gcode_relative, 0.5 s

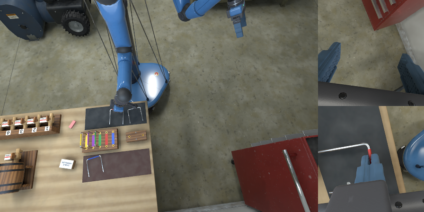R 156 -498 35, -37 -19 -91, -50 86 3, 3. L 606 98 351, 62 -14 -77, 4 -98 21, 94. Base. Camera 545 -663 964, -16 31 -94, 88 48 0

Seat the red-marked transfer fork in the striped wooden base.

T1 G91 G1 X31.7 Y-49.2 Z62.1 A8.3 B23.5 C31.7 S0.0
